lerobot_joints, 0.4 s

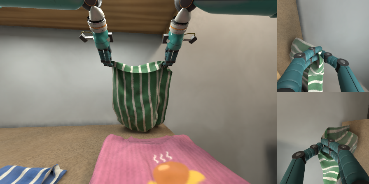R joints 112 61 -58 103 53 -84 -115, 654 -143 1183, 85 0 -53, -53 0 -85, 0, tips 0 -9 145, 12 3 146, -12 5 146. L joints 117 63 -64 104 -124 82 68, 651 142 1186, 85 1 -53, 53 0 85, 0, tips 0 -1 144, 12 -10 148, -12 -16 145. Torso joints 428. Base. Head 0 0. Camera 192 0 1036, 100 0 0, 0 -100 0
{"right_j1.pos": 111.6, "right_j2.pos": 61.2, "right_j3.pos": -57.6, "right_j4.pos": 103.2, "right_j5.pos": 52.8, "right_j6.pos": -84.3, "right_j7.pos": -114.6, "right_grip.pos": 0, "right_thumb_x.pos": 0.0, "right_thumb_y.pos": -8.7, "right_thumb_z.pos": 144.7, "right_index_x.pos": 11.5, "right_index_y.pos": 2.8, "right_index_z.pos": 146.2, "right_middle_x.pos": -11.5, "right_middle_y.pos": 4.9, "right_middle_z.pos": 145.9, "left_j1.pos": 116.7, "left_j2.pos": 63.1, "left_j3.pos": -64.3, "left_j4.pos": 103.7, "left_j5.pos": -124.4, "left_j6.pos": 81.5, "left_j7.pos": 68.0, "left_grip.pos": 0, "left_thumb_x.pos": 0.0, "left_thumb_y.pos": -0.6, "left_thumb_z.pos": 144.4, "left_index_x.pos": 11.5, "left_index_y.pos": -10.2, "left_index_z.pos": 148.1, "left_middle_x.pos": -11.5, "left_middle_y.pos": -16.4, "left_middle_z.pos": 144.7, "t1.pos": 428.2, "forward.pos": 0.0, "left.pos": 0.0, "turn_left.pos": 0.0, "pan.pos": 0.0, "tilt.pos": 0.0}

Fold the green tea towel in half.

{"right_j1.pos": 104.5, "right_j2.pos": 57.3, "right_j3.pos": -55.1, "right_j4.pos": 99.3, "right_j5.pos": 51.2, "right_j6.pos": -83.7, "right_j7.pos": -117.5, "right_grip.pos": 0, "right_thumb_x.pos": 0.0, "right_thumb_y.pos": 7.3, "right_thumb_z.pos": 136.6, "right_index_x.pos": 11.5, "right_index_y.pos": -8.9, "right_index_z.pos": 140.1, "right_middle_x.pos": -11.5, "right_middle_y.pos": -7.2, "right_middle_z.pos": 140.3, "left_j1.pos": 104.0, "left_j2.pos": 56.9, "left_j3.pos": -53.6, "left_j4.pos": 99.6, "left_j5.pos": -129.2, "left_j6.pos": 85.0, "left_j7.pos": 61.9, "left_grip.pos": 0, "left_thumb_x.pos": 0.0, "left_thumb_y.pos": -15.9, "left_thumb_z.pos": 135.1, "left_index_x.pos": 11.5, "left_index_y.pos": 7.6, "left_index_z.pos": 140.1, "left_middle_x.pos": -11.5, "left_middle_y.pos": -10.2, "left_middle_z.pos": 142.6, "t1.pos": 461.7, "forward.pos": 0.0, "left.pos": -0.1, "turn_left.pos": 0.0, "pan.pos": 0.0, "tilt.pos": 0.0}
